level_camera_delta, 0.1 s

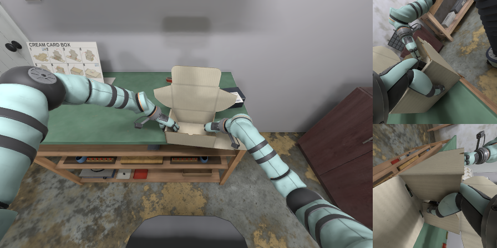R 118 537 421, 8 82 57, -99 0 15, 0, tips 12 30 105, 18 42 104, 4 40 104. L -79 527 397, 5 100 6, -99 4 13, 23, tips 14 -22 104, 17 -58 105, 3 -58 105. Base. Head 1 44. Camera 1390, 0 76 65, 100 0 0

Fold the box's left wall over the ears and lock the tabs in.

R500501500500500500500t501516495i499493497m500491494 L499502500501500504485t500483495i500507498m501508498 B500500500
